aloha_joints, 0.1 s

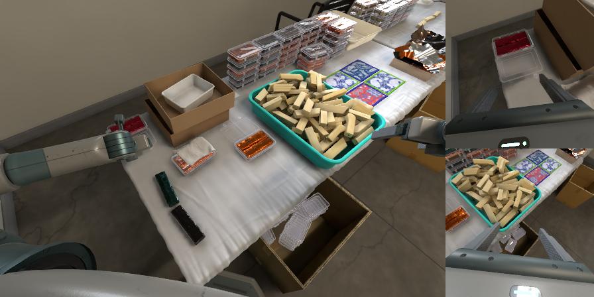R joints 89 72 -96 130 -128 69 69, 594 -380 282, 59 -4 -81, -7 -100 0, 108. L joints 25 63 -54 123 -162 84 94, 530 459 79, 48 37 -80, 60 -80 0, 108. Torso joints 775. Base. Head 13 53. Camera 126 16 732, 59 13 -80, 22 -98 0
[0.442, 1.108, -0.941, 2.141, -2.821, 1.470, 1.635, 0.84, 1.559, 1.256, -1.678, 2.260, -2.233, 1.210, 1.210, 0.85, 0.775, 0.000, 0.000, 0.000, 0.220, 0.921]

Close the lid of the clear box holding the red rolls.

[0.577, 1.021, -1.100, 2.136, -2.865, 1.667, 1.835, 0.84, 1.559, 1.256, -1.678, 2.261, -2.234, 1.210, 1.211, 0.85, 0.776, 0.000, 0.000, 0.000, 0.221, 0.921]
